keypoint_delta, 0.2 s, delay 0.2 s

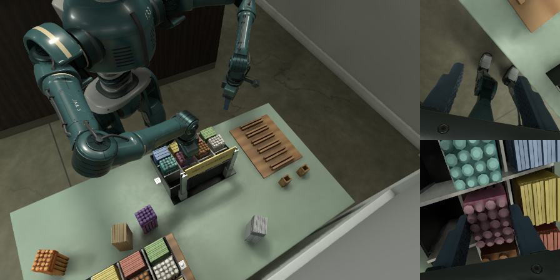R -5 852 479, 0 100 0, -51 0 86, 45. L 171 837 749, 0 100 1, -39 1 -92, 60. Base. Camera 957, 9 83 54, 99 -10 0

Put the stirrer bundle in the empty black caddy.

R500498499505500491495500509 L500500500 B500500500
